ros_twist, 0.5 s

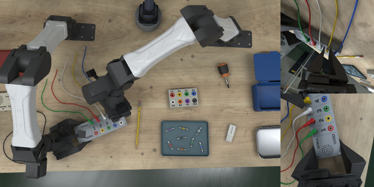R 441 -205 19, -18 48 -86, 92 39 2, 65. L 361 -123 53, 55 -4 -83, -46 82 -34, 15. Camera 453 -12 1000, -16 -1 -99, -5 100 0

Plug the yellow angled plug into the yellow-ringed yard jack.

right_twist: {linear: {x: 0.000, y: 0.000, z: 0.000}, angular: {x: 0.00, y: 0.01, z: -0.01}}
right_gripper: {position: 0.055}
left_twist: {linear: {x: 0.002, y: 0.002, z: 0.002}, angular: {x: 0.00, y: 0.01, z: 0.01}}
left_gripper: {position: 0.000}
